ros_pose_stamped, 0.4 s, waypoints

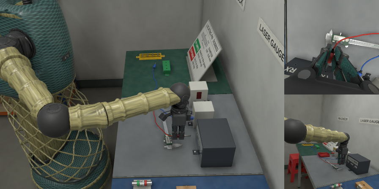R 839 -122 64, 0 -1 -100, -39 92 0, 13. Camera 1096 -981 994, -35 71 -62, 91 40 -5
pose: {position: {x: 0.8389, y: -0.1220, z: 0.0643}, orientation: {x: 0.200, y: -0.980, z: 0.002, w: 0.001}}
gripper: {position: 0.0130}

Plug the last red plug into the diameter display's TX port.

pose: {position: {x: 0.8545, y: -0.1199, z: 0.0515}, orientation: {x: 0.201, y: -0.980, z: 0.002, w: -0.002}}
gripper: {position: 0.0004}
